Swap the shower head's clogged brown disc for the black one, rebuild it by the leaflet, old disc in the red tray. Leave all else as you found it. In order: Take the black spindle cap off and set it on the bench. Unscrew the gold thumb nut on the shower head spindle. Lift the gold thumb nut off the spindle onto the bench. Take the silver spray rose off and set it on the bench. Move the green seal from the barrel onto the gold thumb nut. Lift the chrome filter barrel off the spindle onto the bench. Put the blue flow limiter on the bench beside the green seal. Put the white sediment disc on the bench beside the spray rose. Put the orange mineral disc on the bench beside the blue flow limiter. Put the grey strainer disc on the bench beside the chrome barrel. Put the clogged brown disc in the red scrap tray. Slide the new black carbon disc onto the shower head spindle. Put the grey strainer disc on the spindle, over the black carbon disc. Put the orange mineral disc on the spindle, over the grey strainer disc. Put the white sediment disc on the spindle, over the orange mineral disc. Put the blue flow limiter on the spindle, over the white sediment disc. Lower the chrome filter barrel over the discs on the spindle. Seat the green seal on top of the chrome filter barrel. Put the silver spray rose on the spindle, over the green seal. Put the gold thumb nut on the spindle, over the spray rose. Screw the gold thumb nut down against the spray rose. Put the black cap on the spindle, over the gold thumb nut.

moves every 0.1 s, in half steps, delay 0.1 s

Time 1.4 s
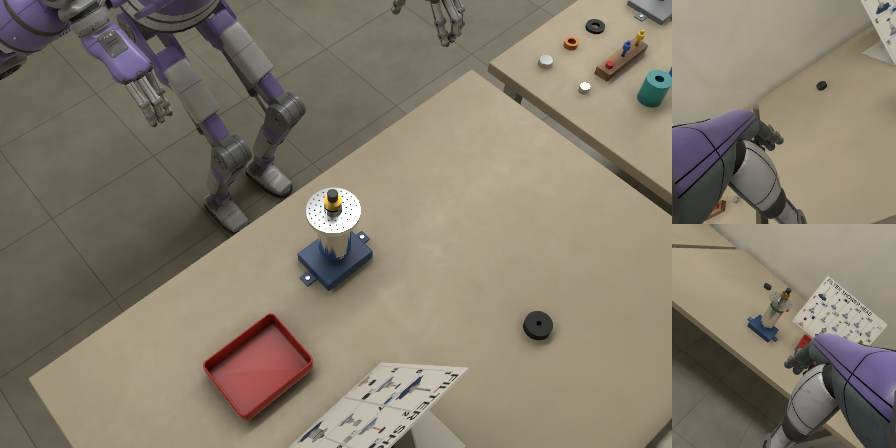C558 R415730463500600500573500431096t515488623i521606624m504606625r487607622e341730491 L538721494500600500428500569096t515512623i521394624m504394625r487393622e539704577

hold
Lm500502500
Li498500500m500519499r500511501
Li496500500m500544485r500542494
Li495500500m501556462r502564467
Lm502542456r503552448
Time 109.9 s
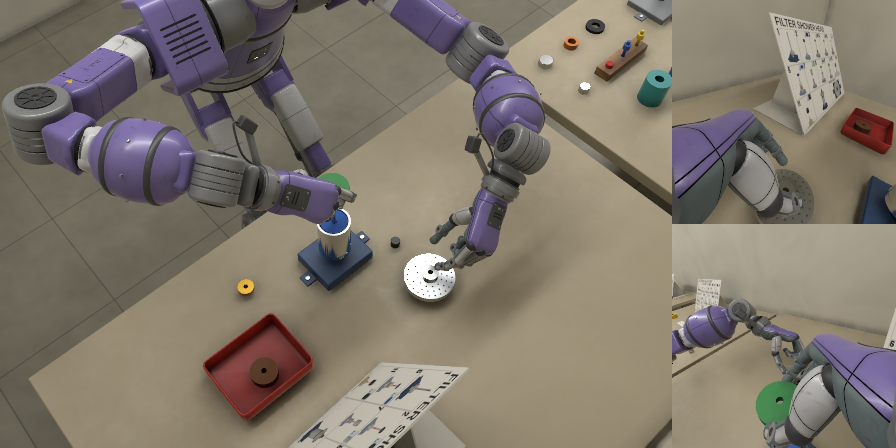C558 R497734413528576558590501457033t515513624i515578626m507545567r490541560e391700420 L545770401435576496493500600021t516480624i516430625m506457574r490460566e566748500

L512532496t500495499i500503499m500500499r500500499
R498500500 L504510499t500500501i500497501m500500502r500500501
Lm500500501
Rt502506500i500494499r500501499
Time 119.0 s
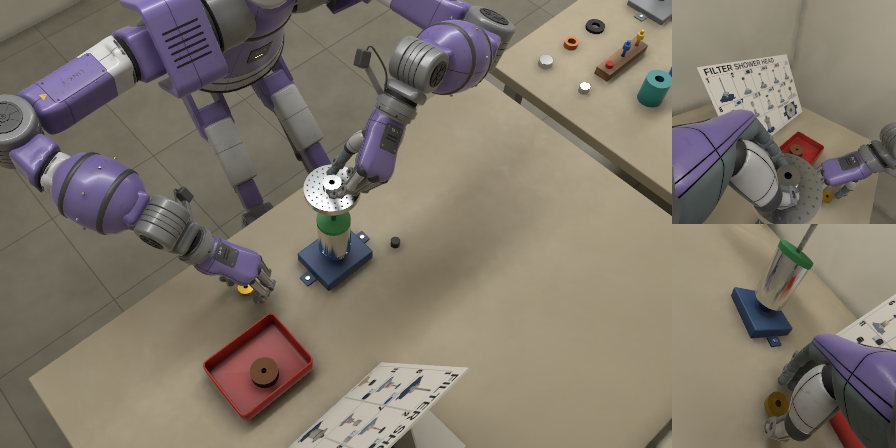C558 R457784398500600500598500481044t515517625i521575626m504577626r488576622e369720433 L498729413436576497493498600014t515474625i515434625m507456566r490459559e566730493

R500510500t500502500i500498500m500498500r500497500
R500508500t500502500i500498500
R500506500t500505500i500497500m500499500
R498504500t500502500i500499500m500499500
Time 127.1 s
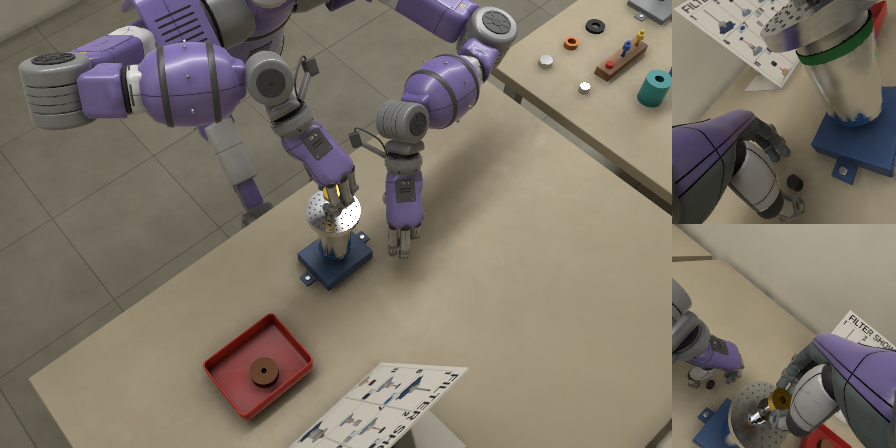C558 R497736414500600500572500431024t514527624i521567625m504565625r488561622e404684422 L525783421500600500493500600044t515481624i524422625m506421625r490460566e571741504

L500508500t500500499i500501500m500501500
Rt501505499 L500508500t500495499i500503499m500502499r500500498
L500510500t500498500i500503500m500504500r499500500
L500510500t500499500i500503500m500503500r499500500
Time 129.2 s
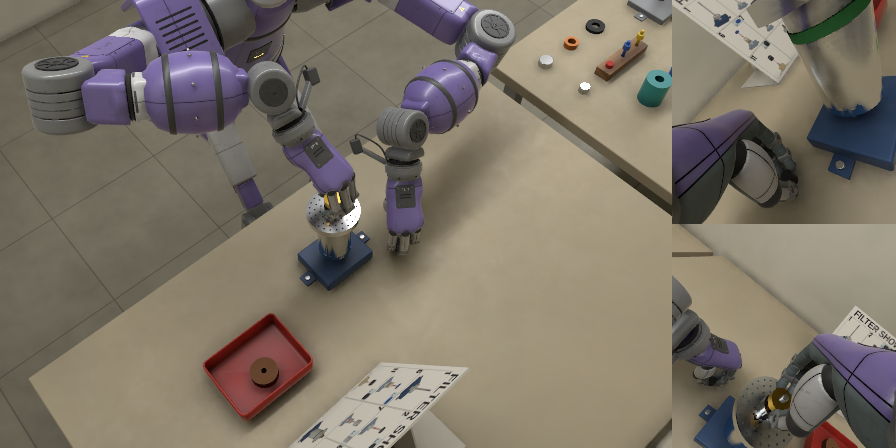C558 R497741414500600500572500431024t514527624i521567625m504565625r488561622e404686421 L525786421500600500493500600012t515467624i524441625m506440625r490460565e571743505

Lt501495499r500500497
Li500504499
Rt501504500i500497500m500499500 Lr500499498
Rt500501500i500499500 Lr500499498
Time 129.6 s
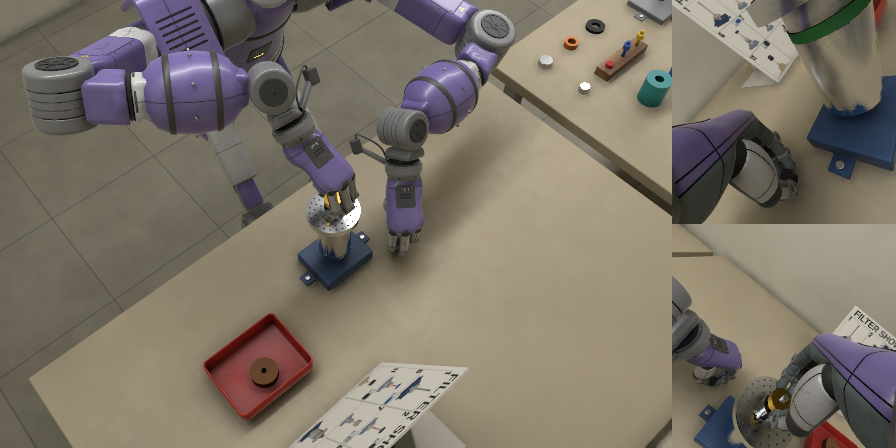C558 R497741414500600500572500431024t514527624i521567625m504565625r488561622e404686421 L525786421500600500493500600011t516467624i524441625m506440626r490460561e571743505

Rt500499500i500501500m500501500r500501500 Lt500494498i499503499
Rt500499500m500501500r500502500
Rt500498500i500502500m500502500r500503500
Rt500497500i500503500m500503500r500503500
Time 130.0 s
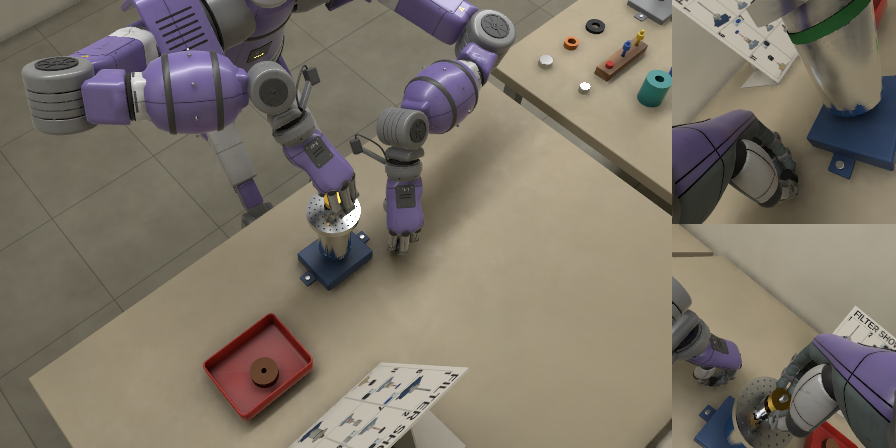C558 R497741414500600500572500431026t514526624i521568625m504566625r488562622e404686421 L525786421500600500493500600011t515467624i524441625m506440626r490459560e571743505

Rt500496500i500504500m500504500r500504500
Ri500502500m500505500r500507500
Ri500501500r500508500
hold
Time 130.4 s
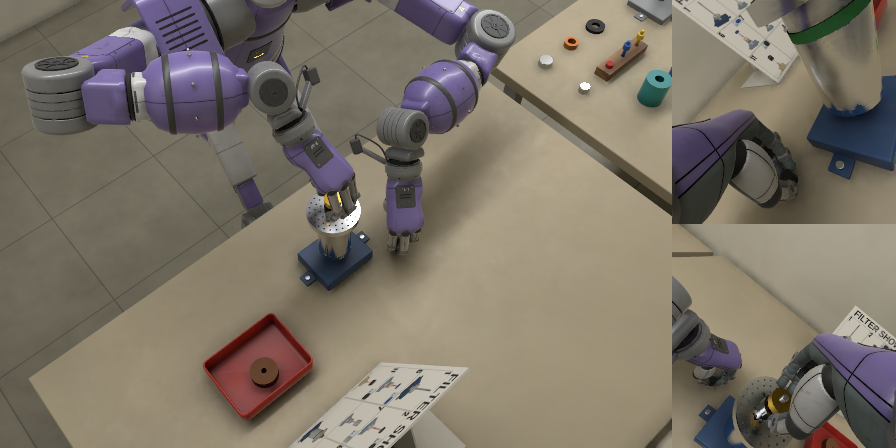C558 R497741414500600500572500431034t514522624i521571625m504571625r488568622e404686421 L525786421500600500493500600011t515467624i524441625m506440626r490459560e571743505

Rt501499500i500501500m500501500
hold
R504500501
R532500513
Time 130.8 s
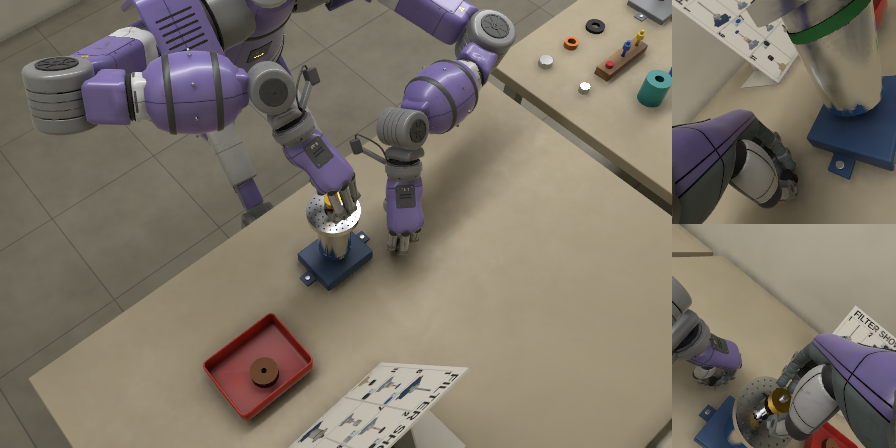C558 R497741414500600500572500431036t515521624i521572625m504572625r487573622e404686421 L525786421500600500493500600011t515467624i524441625m506440626r490459560e571743505

R559500528e566482494
R551500545e560484497
R524500551e533484503
R482500529
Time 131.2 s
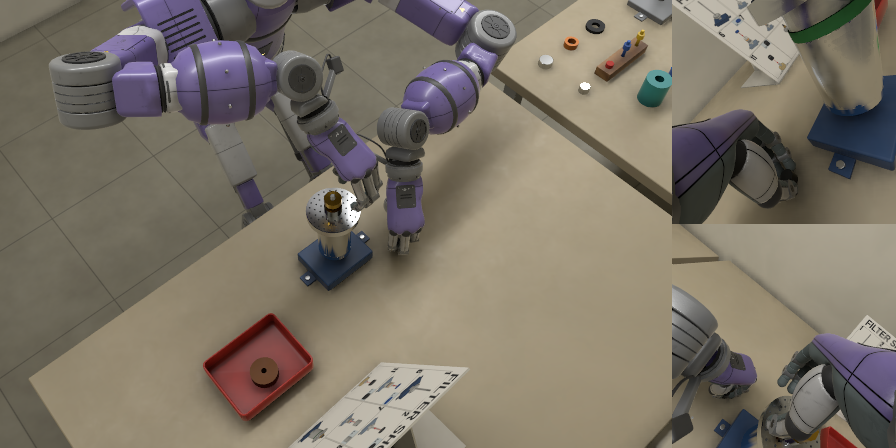C558 R506741422500600500572500431036t515521624i521572625m504572625r487573622e415682421 L525786421500600500493500600011t515467624i524441625m506440626r490459560e571743505

R451500497 Lt501494499m500504499r500499499
R433500459
R432500435
R445502429r499494499
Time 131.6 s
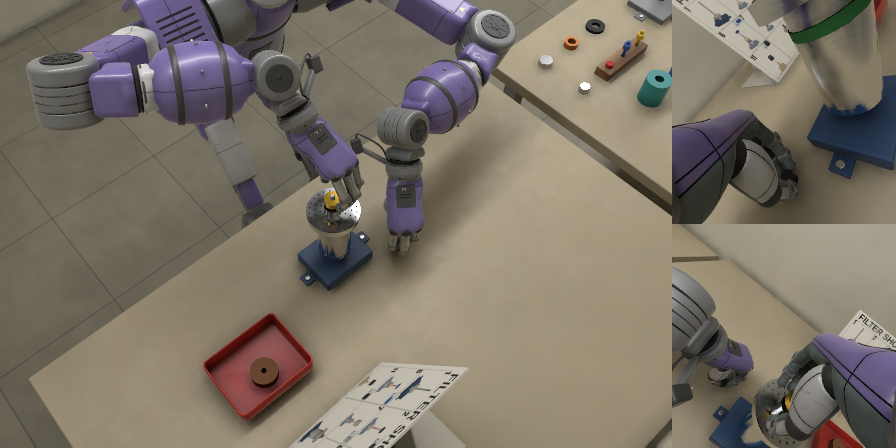C558 R495741416501600500573499431040t515521624i521575626m504577626r488574622e402686422 L526786421500600500493500600011t516467625i524441625m506441626r490458559e571743505

R470502438m500495499
R514502470i500496500r500500499
R549502503i500499500r500501500e549486489
R566500539r500501500e571476489
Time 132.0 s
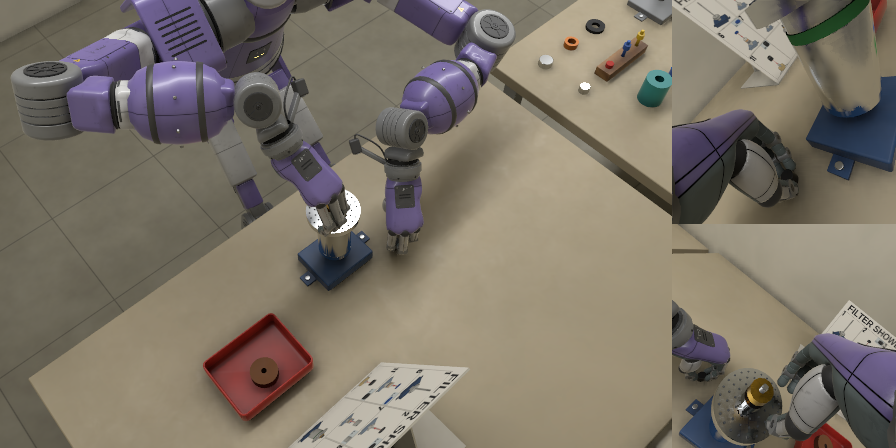C558 R496741409500600500572500431036t515521624i521572625m504572625r487573621e403687421 L525786421500600500493500600011t516467625i524441625m506441626r490458559e571743505

R568500563e578468496
R551498569t506506500e563470503
R523500559t502504500
R482500529
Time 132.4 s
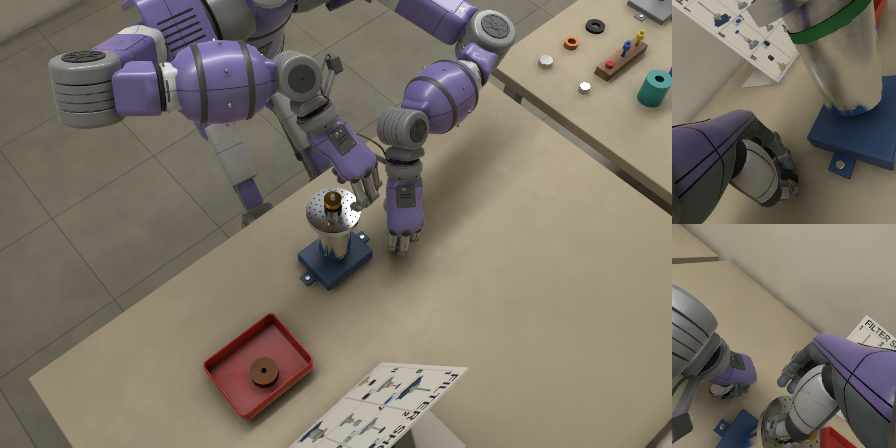C558 R506741422500600500572500431036t515521625i521572625m504572625r487573621e415681421 L526786421500600500493500600011t516467625i524441625m506441626r490458559e571743505

R451500495
R436500461
R432502437
R445502429r500494499
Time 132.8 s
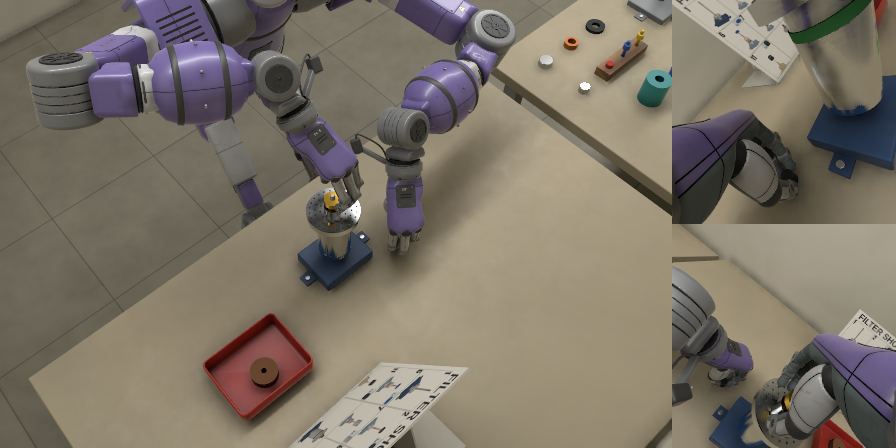C558 R495741416501600500573499431039t515522625i522575626m505577626r487574622e401686422 L526786421500600500493500600011t516467625i524441625m506441626r490458559e571743505

R470502438r500498500e473528498
R516502469
R549502503
R566498539
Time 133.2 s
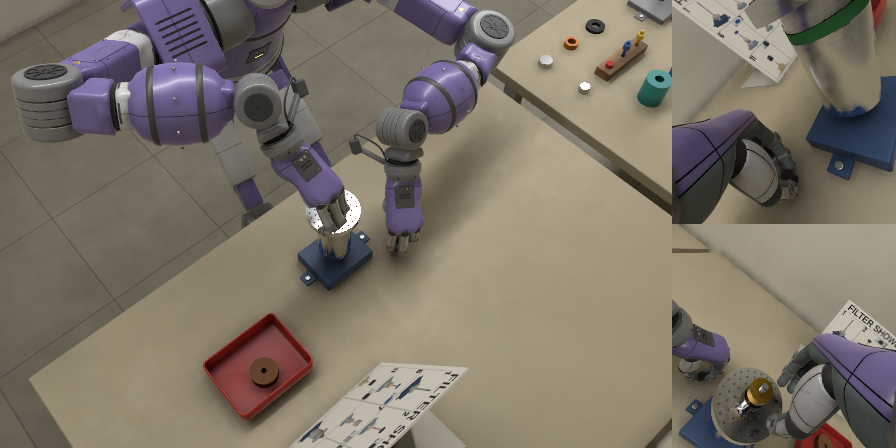C558 R496741409500600500572500431036t515522625i521572625m504572625r487572622e402688421 L525786421500600500493500600011t516467625i524441625m506441626r490458559e571743505

R568500563
R553500571e563472501 Li500502500m500504498
R526500563t503505499
R482500529t501501500
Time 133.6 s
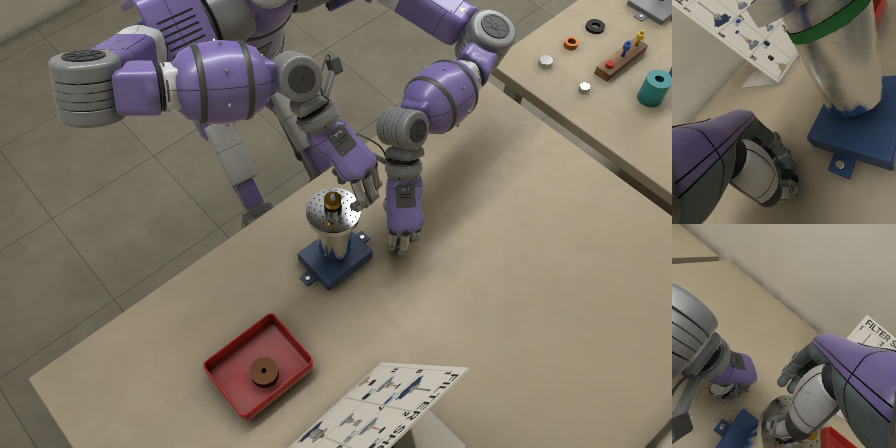C558 R507741422500600500572500431036t515521625i521572625m504572625r487572622e415681421 L526786421500600500493500600011t516467625i524441626m506441625r490458559e571743505

R451500495
R433500459
R432500435r500499500
R445502429r500494499e437540501
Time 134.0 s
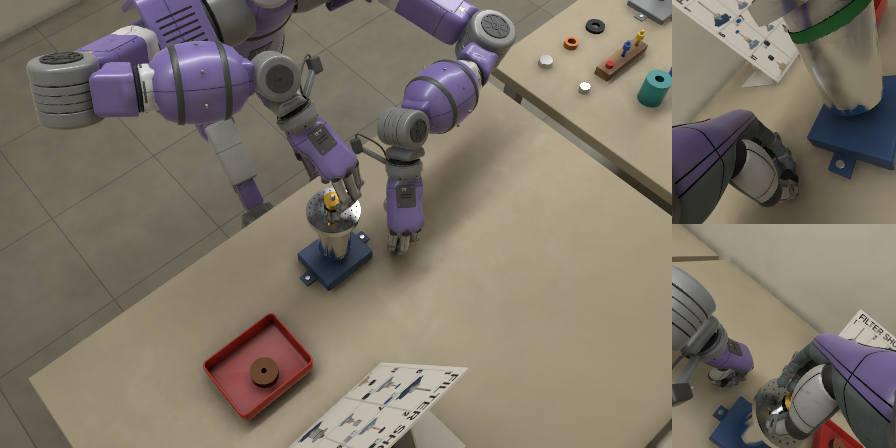C558 R495741416501600500573499431039t516521625i522575626m505577626r487574622e402686422 L526786421500600500493500600011t516467625i524441626m506441625r490458559e571743505

R471504442t499500500r500499500
R512502486
R541500528
R535498533
